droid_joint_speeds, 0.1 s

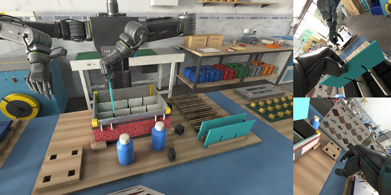R joints 115 74 -116 123 65 -62 56, 492 -297 206, 0 0 -100, 100 -1 0, 14, tips 13 21 105, 13 57 105, 5 36 62, -8 34 56, -18 33 50. L joints 101 23 -97 95 110 -44 -22, 494 -80 245, 9 -11 -99, -5 99 -12, 0, tips 15 -31 104, 16 -44 106, 6 -37 53, -8 -36 47, -17 -33 44. Torso joints 731. Base. Camera 1034 -86 482, -82 25 -52, 28 96 1

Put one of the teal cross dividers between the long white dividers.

[0.00, 0.00, 0.00, 0.00, 0.00, 0.00, 0.00, 0.83, 0.000, 0.000, 0.000, 0.000, 0.000, 0.000, 0.000, 0.000, 0.000, 0.000, 0.000, 0.000, 0.000, 0.000, 0.000, -0.06, -0.01, -0.03, 0.01, -0.07, 0.06, 0.01, 1.00, 0.000, 0.000, 0.000, 0.000, 0.000, 0.000, 0.000, 0.000, 0.000, 0.000, 0.000, 0.000, 0.000, 0.000, 0.000, 0.000, 0.000, 0.000, 0.00]
